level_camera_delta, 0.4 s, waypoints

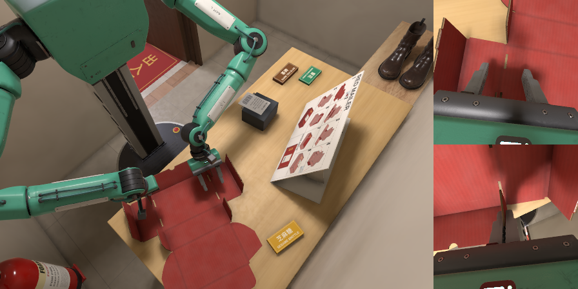R -327 932 352, -9 98 20, -91 0 -42, 2. L -86 938 387, 24 83 -51, -90 0 -43, 56. Base. Camera 994, -7 86 51, 100 8 0

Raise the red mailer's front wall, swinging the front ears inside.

R506510485533500516498 L500500500 B500500500
